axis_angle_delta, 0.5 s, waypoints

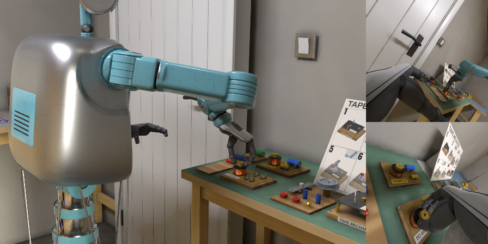R 468 -282 876, 0 0 -100, 45 -89 1, 28, tips 14 25 124, 24 67 125, 6 68 126. L 363 85 902, -14 -98 -14, -97 17 -20, 96, tips 15 12 123, 21 -106 124, 4 -106 125. Base. Camera -603 -1310 1342, 61 76 -22, 78 -62 0

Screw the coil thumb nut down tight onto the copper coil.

right position: 0.0 0.1 0.0; rotation: 0.00 0.01 1.00 67.0; gripper: 3.1; thumb: 0.1 -0.1 0.0; index: 0.0 0.2 0.0; middle: 0.0 0.2 0.0
left position: 0.0 0.0 0.0
base: 0.0 0.0 0.0
